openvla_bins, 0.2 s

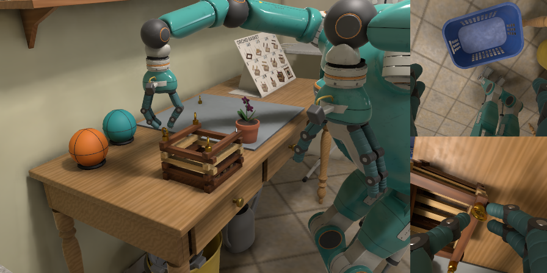R -113 -38 985, 4 91 40, -99 -3 16, 19, tips 0 -19 145, 12 17 146, -12 18 146. L 217 55 606, 5 92 39, -62 -28 73, 126, tips 0 75 145, 12 -74 147, -12 -74 147. Base. Camera 514, -5 -92 -39

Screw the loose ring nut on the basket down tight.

130 128 128 124 45 92 40 128 128 128 128 128 128 128 128 128 128 128 128 128 128 128 255 128 128 128 128 128 128 128 128 128 128 128 128
